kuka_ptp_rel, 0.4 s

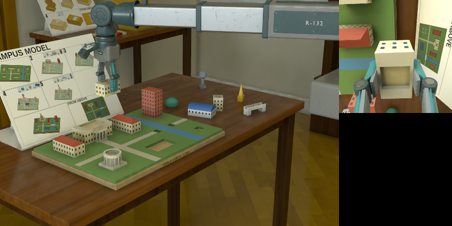R joints -24 89 170 173 0 -89 -66, 787 320 142, 0 -1 -100, 100 0 0, 41. Torso joints 690. Base. Camera -451 1509 646, 60 -73 -33, -77 -64 0

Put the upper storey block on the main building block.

PTP_REL {A1 -6.61, A2 -0.70, A3 1.3, A4 1.2, A5 0.12, A6 0.65, A7 6.88}
GRIP(31.2)
